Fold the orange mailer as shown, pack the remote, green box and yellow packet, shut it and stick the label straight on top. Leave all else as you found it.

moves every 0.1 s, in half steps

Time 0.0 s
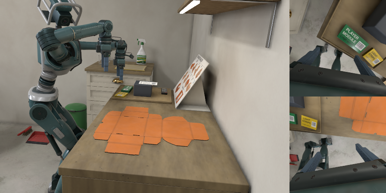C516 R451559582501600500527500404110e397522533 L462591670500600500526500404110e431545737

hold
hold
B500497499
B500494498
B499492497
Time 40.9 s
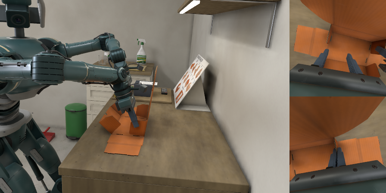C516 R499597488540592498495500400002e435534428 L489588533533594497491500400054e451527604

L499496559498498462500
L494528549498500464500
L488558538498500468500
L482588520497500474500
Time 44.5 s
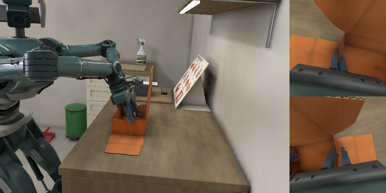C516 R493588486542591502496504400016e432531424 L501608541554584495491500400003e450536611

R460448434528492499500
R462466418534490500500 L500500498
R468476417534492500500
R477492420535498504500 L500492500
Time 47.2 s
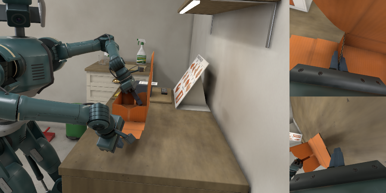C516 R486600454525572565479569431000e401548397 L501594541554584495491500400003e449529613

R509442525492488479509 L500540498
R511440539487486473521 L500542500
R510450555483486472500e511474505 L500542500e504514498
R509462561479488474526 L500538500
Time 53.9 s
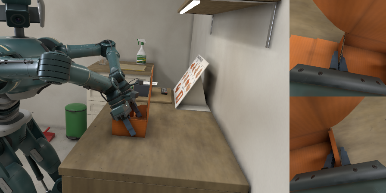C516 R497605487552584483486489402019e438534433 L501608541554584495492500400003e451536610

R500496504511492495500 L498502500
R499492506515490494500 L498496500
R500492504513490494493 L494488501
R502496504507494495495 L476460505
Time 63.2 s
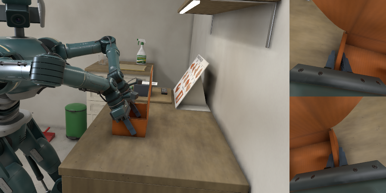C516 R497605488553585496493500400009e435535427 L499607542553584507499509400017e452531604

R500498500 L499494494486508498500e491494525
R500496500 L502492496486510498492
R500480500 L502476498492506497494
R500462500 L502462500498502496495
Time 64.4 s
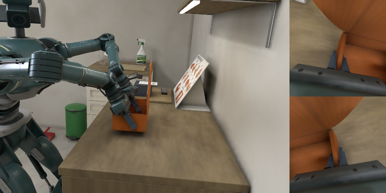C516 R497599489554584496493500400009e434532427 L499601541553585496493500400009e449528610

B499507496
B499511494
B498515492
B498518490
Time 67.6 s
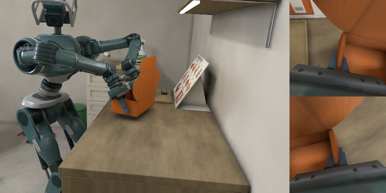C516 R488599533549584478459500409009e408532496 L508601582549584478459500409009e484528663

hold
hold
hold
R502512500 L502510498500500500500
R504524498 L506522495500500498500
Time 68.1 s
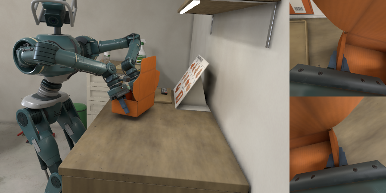C516 R488600533549584478459500409009e408533496 L508602582549585479459500409009e484528663

R504530500 L506530495
R502528500 L502526498
R498518502 L500516498498498498500
L500504498
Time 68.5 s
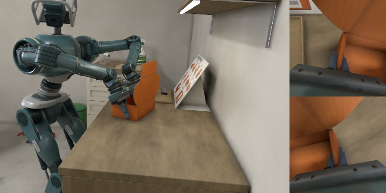C516 R489605532549585478459500409009e409535496 L508607581549585479460500409009e485531662

hold
R500504502500500502500
hold
hold
R500502500500500500521 L500500500498500496521
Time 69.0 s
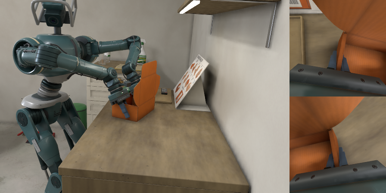C516 R489605533548585478459500409010e409535497 L508607581548585479460500408009e485531662

R496494502 L496492502
R479462508 L475458513
R462426517502502500500 L455418527498494500500
R455406513510512503500 L459402547493480509500
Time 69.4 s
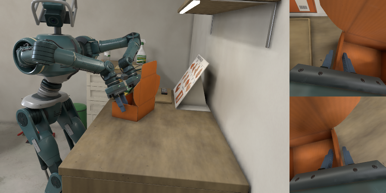C516 R483595535548585479458501409030e406531495 L502596585549584478462498407030e484526666

R460408503519524508504 L479412563488462518532
R475424489527536511500 L508438572485448526500
R486438480534542514500 L524458572481442528500e484492566
R493452475536544516500 L533470573481440530500e483498564
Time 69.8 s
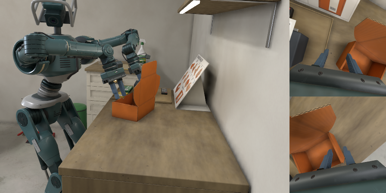C516 R478580532536592487436514425034e400525493 L504584599541590484500483401061e480521680

R497456472536544514500 L535474573481440530500
R497460472536546514500 L539480576483438528500
R499460472536546514500 L541486580487438526500
R499460472536544514500 L546494583489438525500
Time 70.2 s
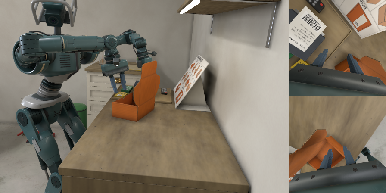C516 R477571527524597502414523454034e397525491 L512580615528595489546477414062e477523692

R499462472536544514500 L548500587491436525500
R503466471536544514500e494496499 L551506589495436523500
R509470471536544514500 L551506589497436523500e489506523
R515476472534544514500 L551506589499434522500
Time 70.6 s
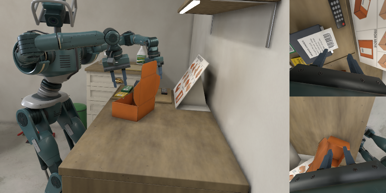C516 R478564521518596522403521490034e396524491 L523581634514599495583485446062e474527699

R523486471534544514500 L551504589500434520500
R535496470536544514500 L551508591502436520500
R543504469536544512500 L553514593502440518500
R549510470536544514500 L553538591501456512500
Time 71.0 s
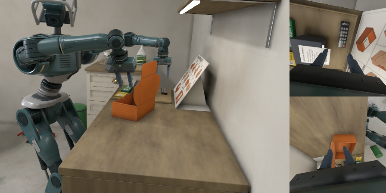C516 R485563515519590540404509525034e400528492 L533583653501600499599499488062e474528700

R549512472532540512500 L548560583503476506500
R532508482519526508500 L530548553502490502500
R511504491
L500498500
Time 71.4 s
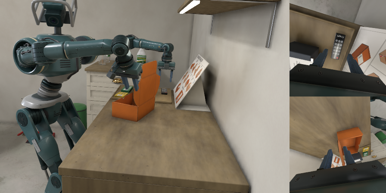C516 R491564512521585548408499540034e406531495 L538591663499600500600500495062e474533701

R500500498500500498500
L502506500500500500496
L504532502e502504498
L504560504
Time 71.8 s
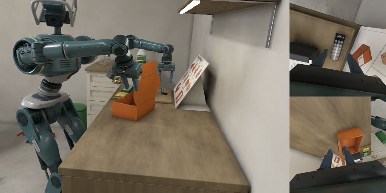C516 R491564512521585548408500540034e406531495 L539595663500600500600500495062e475533701

L505574506
L504572504
L502552502
L500528500500500498496
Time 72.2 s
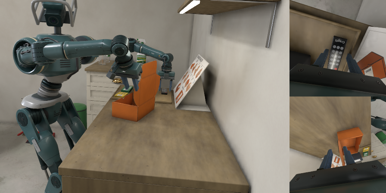C516 R491565512521585548408500540034e406531495 L539607663500600500600500495055e476538700

hold
L498506500500500502496
hold
L496506500500500502496
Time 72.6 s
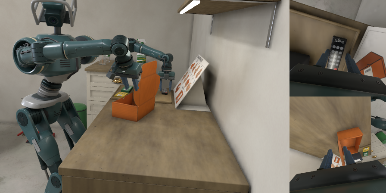C516 R491564512521585548408500540034e406531495 L540607663501600500600499495048e476538700

R500500500
L494506501500500504496
hold
L500500498500500502496
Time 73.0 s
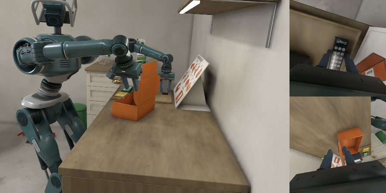C516 R491565512521585548408500540034e406531495 L539608664500600500600500495040e476538700

hold
L500498500500500500496
hold
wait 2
L500448500
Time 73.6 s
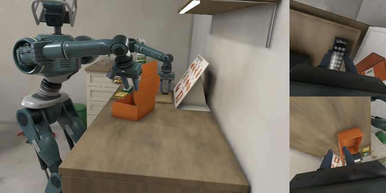C516 R491564512521585548408500540034e406531495 L539608664499600501600501495039e476538700

L500396498
L495370491500502500500
L485384478500504502500e493454493
L467420441500508500500e500460486
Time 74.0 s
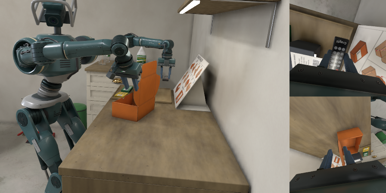C516 R491565512521585548408500540034e406531495 L538583660500600500600500493039e474530700

R500500500 L451458409500514500500e504474481
L441486392500518500500e511484473
L439498388500518500500e514484464
L439500386500518500500
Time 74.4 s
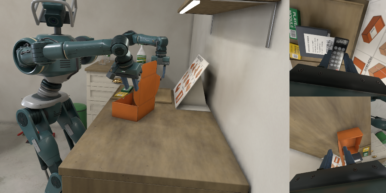C516 R491564512521585548408500540034e406531495 L525580638500600501598500481039e476525695

L439500386498518500500
L439500388498516502500
L439502388500516502500
L441502386500516500500
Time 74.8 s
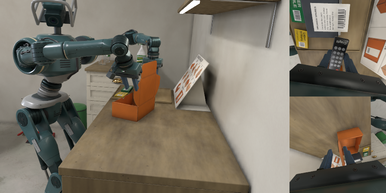C516 R491564512521585548408500540034e406531495 L513580614500600501595501469039e480523683

L444502384498514500500e513484418
L448504383498508500500
L450506383500506500500
L450506383
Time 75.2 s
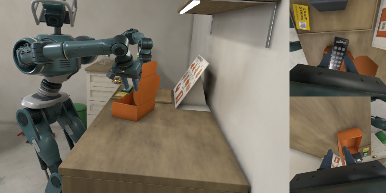C516 R491564512521585548408500540034e406531495 L502581589500600501593501463039e482521664

L452506383498504500500
L452510383498504500500
L455520386498504500500
L464552412500504498500
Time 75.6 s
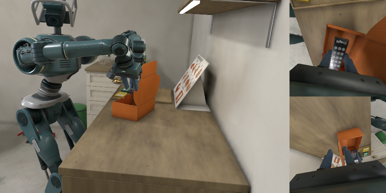C516 R491564512521585548408500540034e406531495 L493584565499600500592501461039e480523641

L477588442e491542441
L493616475e500552468
L499618492498500500500e504552485
L500584500e505542493
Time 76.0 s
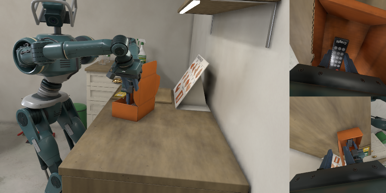C516 R491565512521585548408500540034e406531495 L491607560500600500592500460039e479533632

L500540502
L502512502
hold
hold
hold
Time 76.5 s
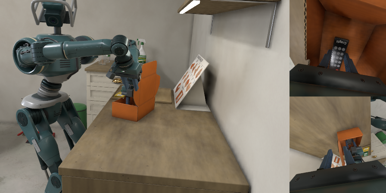C516 R491564512521585548408500540034e406531495 L491610560500600500592500460039e480536632

L500500500
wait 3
L500500500500500500513
hold
hold
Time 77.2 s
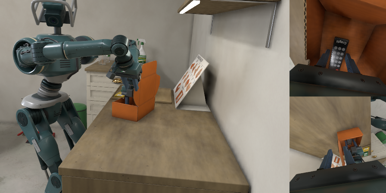C516 R491564512521585548408500540034e406531495 L490610560500600500592500460052e480536632

hold
L502482500
L500434502
L498390504
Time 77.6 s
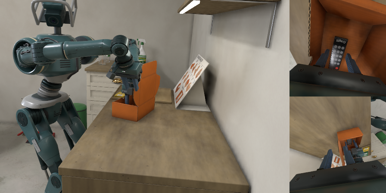C516 R491565512521585548408500540034e406531495 L491604560500600500592500460052e480533633

L495372511
L486390532500498500521
L472426570500496500500
L462462603502494502500
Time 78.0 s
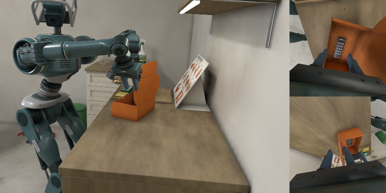C516 R491565512521585548408500540034e406531495 L488582567501600499592499462066e480521642

L455486618502494502500e509470616
L451498620500494502500e504478618
L452500622500494500500
L452500622502492500500
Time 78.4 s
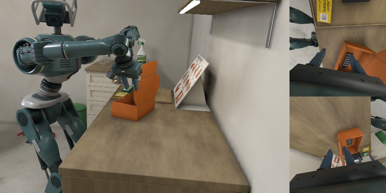C516 R491564512521585548408500540034e406531495 L478580592500600499594499465073e481516667

L452500622502492502500
L452500622502494502500
L452500624502494502500
L462502623500492502500e450526625
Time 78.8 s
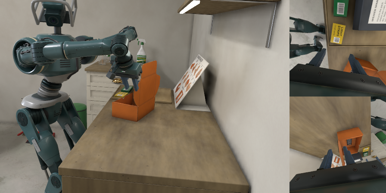C516 R491565512521585548408500540034e406531495 L468579617501600500595499470073e475518692

L484504625500490502500e438542628
L508506626502488502500e430560625
L533508625502486502500e423576614
L546516620502484502500e418576596
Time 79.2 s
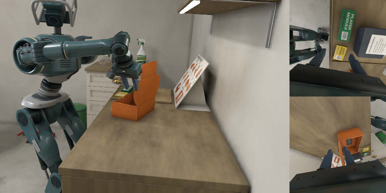C516 R491564512521585548408500540034e406531495 L468580643500600499598500478073e460530717

L549530609502486500500
L538534584502490500500
L519522546
L508508515
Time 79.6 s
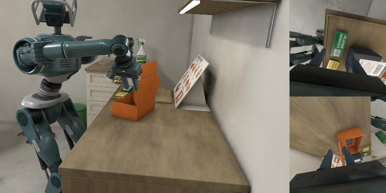C516 R491564512521585548408500540034e406531495 L475585660500600499599500485073e448542729

hold
hold
L511512523500500500496
L517528540
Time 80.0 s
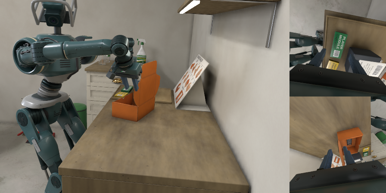C516 R491565512521585548408500540034e406531495 L476586661500600500599500485073e447543729

L512552533
L505568511500500500497
L502578500
L500576500
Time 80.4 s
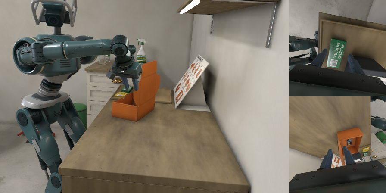C516 R491564512521585548408500540034e406531495 L478599665500600500599500485066e443546732

L500554500
L500526500
L500508500
hold
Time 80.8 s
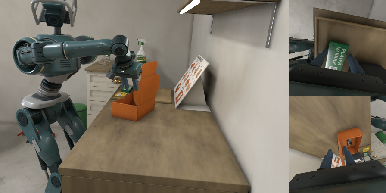C516 R491564512521585548408500540034e406531495 L478607666500600500599500485066e443547732

hold
L500500500500500500496
hold
L500500500500500500496
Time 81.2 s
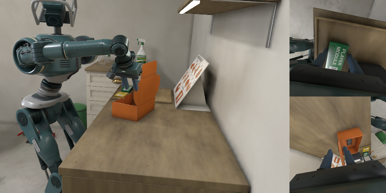C516 R491564512521585548408500540034e406531495 L477607666500600500599500485062e442547732

hold
L500500500500500500496
hold
L500500500500500500496
hold
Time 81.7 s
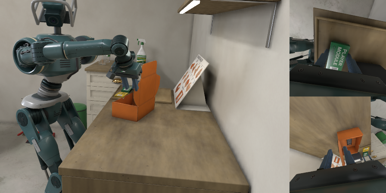C516 R491564512521585548408500540034e406531495 L477607666500600500599500485054e442547732

L500500500500500500496
hold
L500500500500500500506
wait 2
L500446500
L498394496
L490372483500502500500
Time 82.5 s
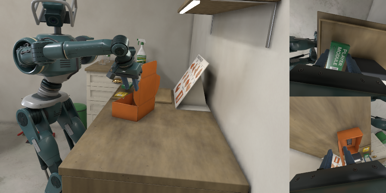C516 R491564512521585548408500540034e406531495 L477596665500600499599500486054e442546732

L482386462500506502500
L467426427500512502500e560442461
L456466396500516500500
L448490383500518500500
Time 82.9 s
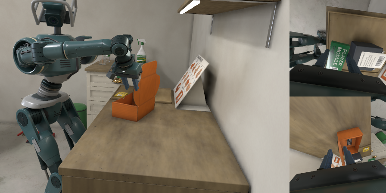C516 R491565512521585548408500540034e406531495 L472580652500600500598500478054e454535724

L448500377500518500500
L463502373500516500500e583424380
L483502371498514500500e571434369
L513504372498510502500e560456370
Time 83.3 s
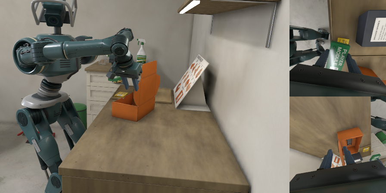C516 R491564512521585548408500540034e406531495 L464580626500600501594500467054e471520700

L540506377498506500500e546474378
L554506379498504500500
L558504378498504500500
L558504378498504498500
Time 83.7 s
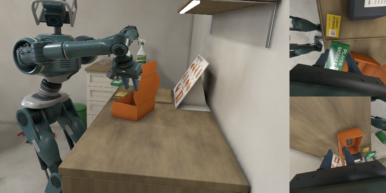C516 R491564512521585548408500540034e406531495 L474581602499600501593501464054e480516675

L560504378498504498500
L561504380498504498500
L559510382e497518386
L552534393498504498500e492528396
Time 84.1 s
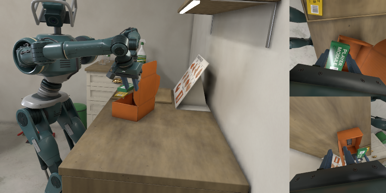C516 R491564512521585548408500540034e406531495 L486582577499600501592501462054e481519651

L544562410
L530596446
L514612478
L506588495
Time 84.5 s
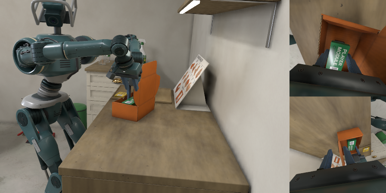C516 R491565512521585548408500540034e406531495 L492599565500600501592500460054e481530637

L502546500
L500514500498500500500
hold
hold
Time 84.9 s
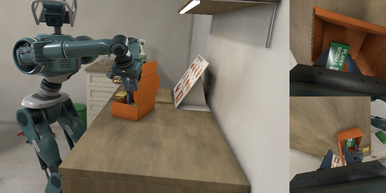C516 R491564512521585548408500540034e406531495 L493605565500600500592500460054e481533637

L500500500
hold
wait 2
L500500500500500500515
hold
